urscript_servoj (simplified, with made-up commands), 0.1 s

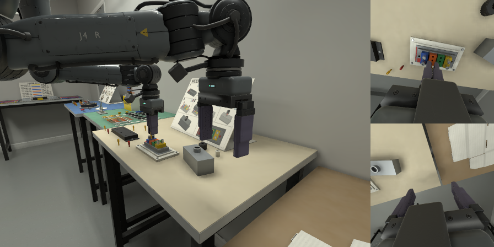R joints -21 -8 24 123 6 -101 -23, 268 -369 155, 0 0 -100, -14 -99 0, 94. L joints -4 2 -35 96 -25 -91 60, 315 10 81, 1 0 -100, 0 -100 0, 6. Torso joints 670. Base. Camera 2 -600 280, 59 77 -25, 79 -61 -2
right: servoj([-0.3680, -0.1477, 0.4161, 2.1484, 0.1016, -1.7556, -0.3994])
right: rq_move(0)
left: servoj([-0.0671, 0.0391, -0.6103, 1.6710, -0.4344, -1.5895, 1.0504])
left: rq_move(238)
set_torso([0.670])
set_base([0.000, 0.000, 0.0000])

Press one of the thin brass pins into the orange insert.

left: servoj([-0.0677, 0.0397, -0.6108, 1.6723, -0.4342, -1.5897, 1.0505])
left: rq_move(255)
